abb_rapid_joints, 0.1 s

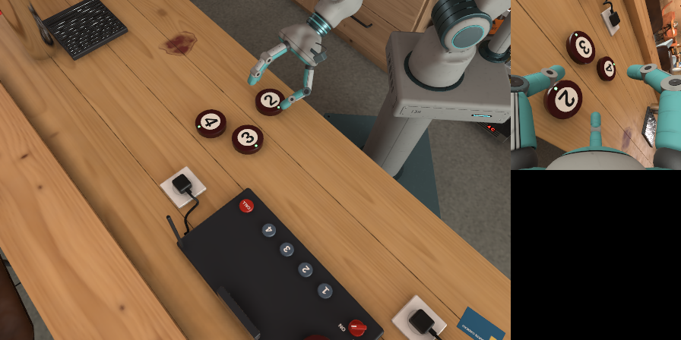R joints 82 -35 45 111 74 28 -33, 198 -484 94, 54 -61 -58, -45 -79 41, 114, tips 0 -67 179, 58 33 178, -58 33 178. Camera 896 -460 926, -48 -3 -88, -8 100 0
MoveAbsJ [82.0,-34.5,45.2,111.4,74.2,28.1,-33.3], vmax, fine, tool0;
g_MoveTo 114.4;
Set_thumb [0.0,-66.7,178.7];
Set_index [58.4,33.4,178.4];
Set_middle [-58.3,33.2,178.5];

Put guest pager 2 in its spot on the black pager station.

MoveAbsJ [85.0,-37.9,45.0,115.3,73.2,30.3,-34.1], vmax, fine, tool0;
g_MoveTo 115.1;
Set_thumb [0.0,-67.0,178.7];
Set_index [58.7,33.5,178.4];
Set_middle [-58.0,33.8,178.3];
